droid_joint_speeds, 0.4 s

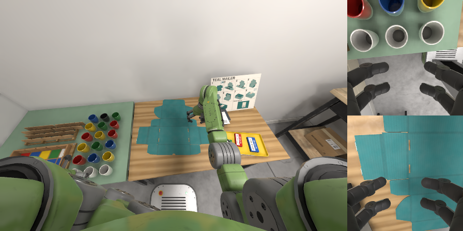R joints -2 -3 69 37 140 130 46, 542 -150 155, -1 12 -99, 0 99 12, 53, tips 18 -37 138, 18 32 132, -18 32 132, -18 -32 132. L joints 72 -52 85 76 55 -142 74, 173 474 167, 0 0 -100, 0 -100 0, 53, tips 18 37 138, 18 -32 131, -18 -32 131, -18 32 131. Torso joints 788. Base. Head 0 54. Camera 105 1 824, 58 0 -81, 0 -100 0

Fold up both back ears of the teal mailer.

[0.18, 0.51, -0.38, -0.26, 0.13, -0.16, -0.09, 0.63, 0.000, 0.007, -0.006, 0.000, -0.004, -0.001, 0.000, -0.004, -0.001, 0.000, 0.004, -0.001, 0.01, 0.00, 0.00, 0.00, 0.00, 0.00, -0.01, 0.63, 0.000, -0.007, -0.009, 0.000, 0.004, -0.001, 0.000, 0.004, -0.001, 0.000, -0.004, -0.001, 0.000, 0.000, 0.000, 0.000, 0.00, 0.00]
